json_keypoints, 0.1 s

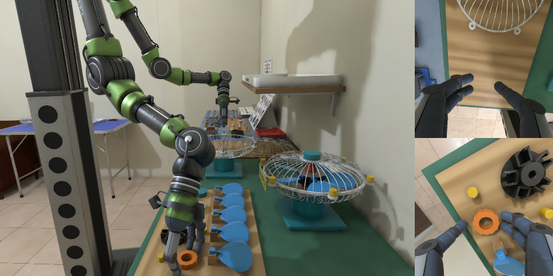R 326 -565 26, 0 0 -100, 51 86 0, 58, tips 0 -38 145, 12 37 146, -12 37 147. L 557 266 143, 0 0 -100, -18 -98 0, 36, tips 0 27 146, 12 -26 146, -12 -26 147. Base. Camera 335 -1019 407, 10 96 -25, 99 -11 -3
{"right": {"points": [326.0, -565.6, 145.6, 306.4, -598.9, 25.6, 345.7, -531.8, 25.7], "thumb": [0.0, -38.0, 145.4], "index": [11.5, 37.0, 146.4], "middle": [-11.5, 36.7, 146.8]}, "left": {"points": [557.5, 266.1, 263.3, 552.1, 238.3, 143.4, 561.9, 293.1, 143.2], "thumb": [0.0, 26.9, 145.8], "index": [11.5, -26.1, 146.3], "middle": [-11.5, -25.5, 146.7]}, "base": [0.0, 0.0, 0.000]}

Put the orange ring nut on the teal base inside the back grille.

{"right": {"points": [326.2, -565.3, 145.0, 307.9, -596.3, 24.9, 344.6, -533.7, 25.1], "thumb": [0.0, -34.0, 145.4], "index": [11.5, 32.9, 146.4], "middle": [-11.5, 32.7, 146.8]}, "left": {"points": [557.5, 266.1, 263.3, 552.1, 238.4, 143.4, 561.9, 292.9, 143.1], "thumb": [0.0, 27.4, 145.7], "index": [11.5, -25.4, 146.4], "middle": [-11.5, -25.0, 146.5]}}
